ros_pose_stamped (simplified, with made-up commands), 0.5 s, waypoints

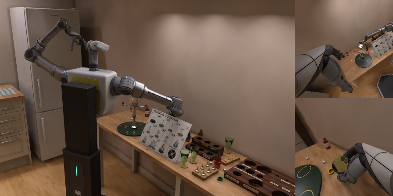R 709 -280 894, -6 70 -71, 100 9 0, 47, tips 13 17 134, 26 81 135, 7 80 135, -11 45 63. L 343 352 1523, -9 -15 -98, -85 53 0, 99, tips 9 6 133, 26 -109 135, 7 -109 135, -11 -44 72. Base. Camera -1350 -1042 1782, 87 39 -30, 42 -91 3
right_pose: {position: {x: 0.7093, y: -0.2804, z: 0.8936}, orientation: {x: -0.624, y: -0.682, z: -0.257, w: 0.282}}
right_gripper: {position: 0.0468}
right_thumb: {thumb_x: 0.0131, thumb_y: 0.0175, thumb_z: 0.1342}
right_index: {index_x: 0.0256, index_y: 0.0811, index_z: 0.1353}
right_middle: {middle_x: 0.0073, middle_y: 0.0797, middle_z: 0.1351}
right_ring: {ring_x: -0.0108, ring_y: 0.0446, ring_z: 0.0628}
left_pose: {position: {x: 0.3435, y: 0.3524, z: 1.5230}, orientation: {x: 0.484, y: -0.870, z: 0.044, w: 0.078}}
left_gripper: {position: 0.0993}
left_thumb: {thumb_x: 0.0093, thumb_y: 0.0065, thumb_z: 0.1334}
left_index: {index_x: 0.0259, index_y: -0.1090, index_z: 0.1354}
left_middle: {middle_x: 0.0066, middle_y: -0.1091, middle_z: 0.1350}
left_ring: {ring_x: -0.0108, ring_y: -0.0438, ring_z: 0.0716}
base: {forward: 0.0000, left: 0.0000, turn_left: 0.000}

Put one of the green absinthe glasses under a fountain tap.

right_pose: {position: {x: 0.7028, y: -0.2419, z: 0.9271}, orientation: {x: -0.594, y: -0.708, z: -0.246, w: 0.293}}
right_gripper: {position: 0.0319}
right_thumb: {thumb_x: 0.0151, thumb_y: 0.0504, thumb_z: 0.1262}
right_index: {index_x: 0.0237, index_y: 0.0646, index_z: 0.1317}
right_middle: {middle_x: 0.0066, middle_y: 0.0633, middle_z: 0.1302}
right_ring: {ring_x: -0.0109, ring_y: 0.0459, ring_z: 0.0599}
left_pose: {position: {x: 0.3433, y: 0.3521, z: 1.5232}, orientation: {x: 0.484, y: -0.870, z: 0.044, w: 0.078}}
left_gripper: {position: 0.0995}
left_thumb: {thumb_x: 0.0088, thumb_y: 0.0071, thumb_z: 0.1334}
left_index: {index_x: 0.0259, index_y: -0.1090, index_z: 0.1353}
left_middle: {middle_x: 0.0066, middle_y: -0.1089, middle_z: 0.1350}
left_ring: {ring_x: -0.0108, ring_y: -0.0438, ring_z: 0.0717}
